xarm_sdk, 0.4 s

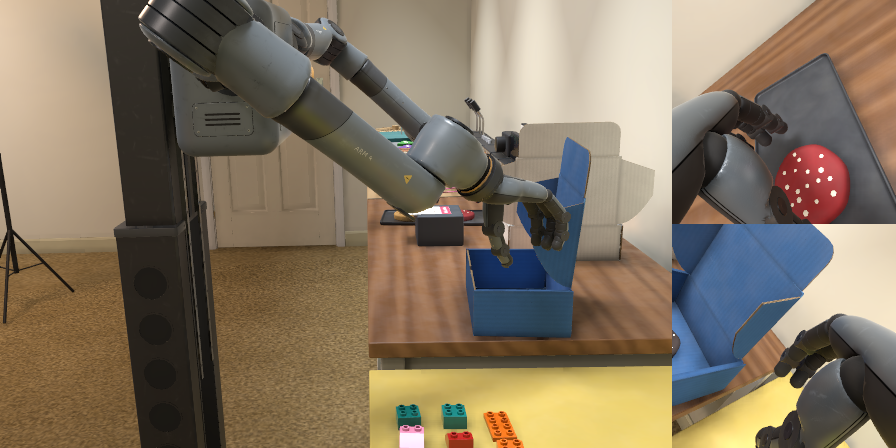R 496 -256 961, 23 13 -96, 83 49 26, 49, tips 16 14 123, 26 79 124, 6 80 125, -16 80 121. L 494 633 841, -2 1 -100, -99 -14 2, 96, tips 17 10 123, 29 -104 124, 6 -104 125, -18 -104 121. Base. Camera 297 -1220 1247, -7 97 -25, 100 6 -4
right.set_servo_cartesian([495.9, -255.8, 960.9, 164.7, 0.0, 120.5])
right.set_gripper_position(431)
right.move_thumb(16.3, 14.1, 123.3)
right.move_index(26.5, 79.0, 124.2)
right.move_middle(5.6, 79.6, 124.5)
right.move_ring(-15.5, 79.9, 120.7)
left.set_servo_cartesian([493.7, 633.1, 840.9, 179.0, 0.6, -81.8])
left.set_gripper_position(850)
left.move_thumb(17.1, 9.7, 122.7)
left.move_index(28.9, -104.4, 124.0)
left.move_middle(5.6, -104.4, 124.5)
left.move_ring(-17.7, -103.9, 120.8)
base.move(0.0, 0.0, 0.0)

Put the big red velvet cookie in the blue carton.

right.set_servo_cartesian([495.7, -255.8, 961.0, 164.7, 0.0, 120.5])
right.set_gripper_position(433)
right.move_thumb(16.4, 13.8, 123.3)
right.move_index(26.1, 79.2, 124.3)
right.move_middle(5.6, 79.4, 124.4)
right.move_ring(-15.1, 80.1, 120.8)
left.set_servo_cartesian([493.8, 633.2, 829.7, 179.1, 0.8, -81.8])
left.set_gripper_position(849)
left.move_thumb(17.0, 11.0, 122.8)
left.move_index(28.8, -104.4, 124.1)
left.move_middle(5.6, -105.3, 124.5)
left.move_ring(-17.7, -104.9, 121.2)
